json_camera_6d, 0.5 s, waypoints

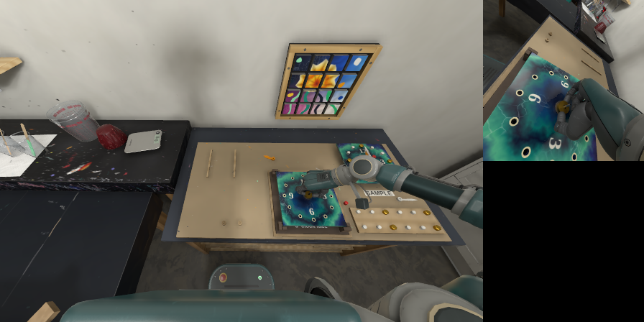R 257 132 626, 1 59 81, -98 -16 13, 11, tips 18 29 107, 17 65 108, 7 44 63, -10 41 57, -22 41 51. Base. Head 0 54. Camera 1440, 0 -59 -81
{"arm": {"position": [0.257, 0.132, 0.626], "rotation": [-0.207, 0.791, -0.576, -0.978, -0.162, 0.129], "gripper": 0.011, "thumb": [0.018, 0.029, 0.107], "index": [0.017, 0.065, 0.108], "middle": [0.007, 0.044, 0.063], "ring": [-0.010, 0.041, 0.057], "little": [-0.022, 0.041, 0.051]}, "base": [0.000, 0.000, 0.000], "head": [0.002, 0.942]}

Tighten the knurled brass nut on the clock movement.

{"arm": {"position": [0.259, 0.133, 0.624], "rotation": [-0.758, 0.528, -0.384, -0.653, -0.613, 0.445], "gripper": 0.000, "thumb": [0.018, 0.042, 0.101], "index": [0.020, 0.052, 0.102], "middle": [0.007, 0.045, 0.063], "ring": [-0.011, 0.044, 0.055], "little": [-0.021, 0.041, 0.052]}, "base": [0.000, 0.000, 0.000], "head": [0.001, 0.941]}
